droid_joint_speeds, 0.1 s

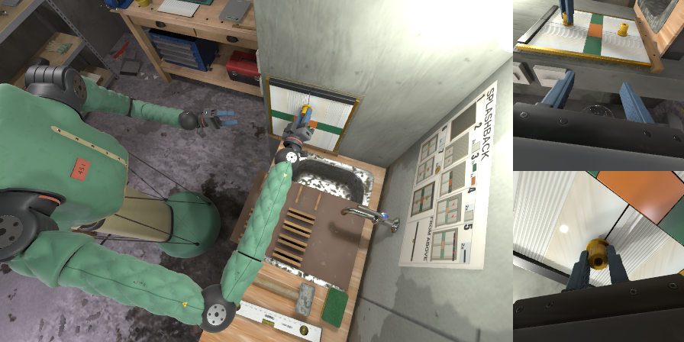R joints 67 30 -79 93 4 0 21, 904 124 318, 49 87 0, -62 35 -71, 26. L joints -14 33 -15 137 -30 -34 139, 612 240 197, 99 -12 0, 1 8 -100, 70. Torso joints 867. Base. Camera 735 -379 1053, -5 38 -93, 99 -12 -10

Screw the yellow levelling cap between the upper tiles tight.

[0.01, 0.00, -0.01, 0.00, 1.01, -0.01, 1.00, 0.86, 0.00, 0.00, 0.00, 0.00, 0.00, 0.00, 0.00, 0.37, 0.000, 0.000, 0.000, 0.00]
